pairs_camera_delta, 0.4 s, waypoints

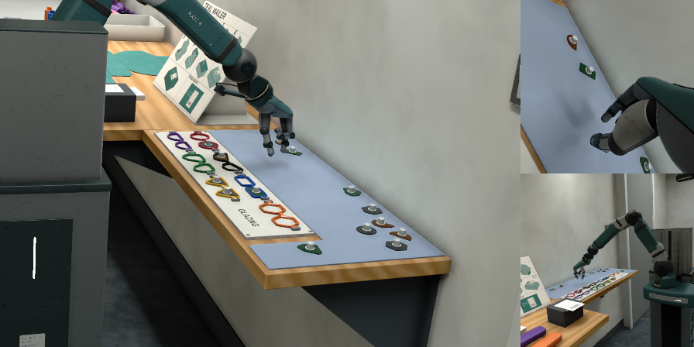R 40 -58 2018, 4 97 24, 76 -18 63, 12, tips 15 28 125, 15 66 126, 6 44 74. Base. Camera 653, 11 -94 -33

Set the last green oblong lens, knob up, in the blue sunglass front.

position x=+43 y=-32 z=+120 rotation rx=-2.5 ry=-12.0 rz=-7.9 grip=-1 thumb thumb_x=+0 thumb_y=+1 thumb_z=-1 index index_x=+0 index_y=+0 index_z=+0 middle middle_x=+0 middle_y=+0 middle_z=+0 | base forward=+0 left=+0 turn_left=+0.0
